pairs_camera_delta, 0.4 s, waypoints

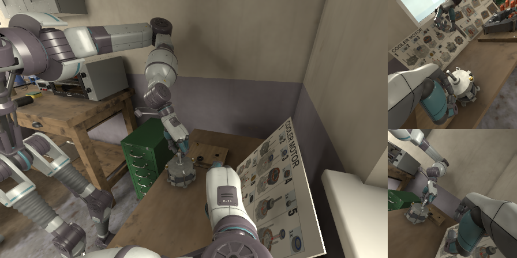R 62 163 439, 11 42 90, 7 -91 41, 19, tips 24 31 133, 25 86 135, 8 54 93. L -64 105 732, 5 85 52, -73 -32 60, 0, tips 25 -45 133, 28 -70 136, 9 -55 80. Base. Camera 535, -4 -86 -51

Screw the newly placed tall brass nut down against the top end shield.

R: position x=+0 y=+1 z=+0 thumb thumb_x=+0 thumb_y=-1 thumb_z=+0 index index_x=+0 index_y=+0 index_z=+0 middle middle_x=+0 middle_y=+1 middle_z=+0 | L: position x=-1 y=+0 z=+0 rotation rx=-0.6 ry=+2.6 rz=+1.9 thumb thumb_x=+0 thumb_y=+3 thumb_z=+1 index index_x=+0 index_y=-1 index_z=+0 middle middle_x=+0 middle_y=+0 middle_z=+2 | base forward=+0 left=+0 turn_left=+0.0
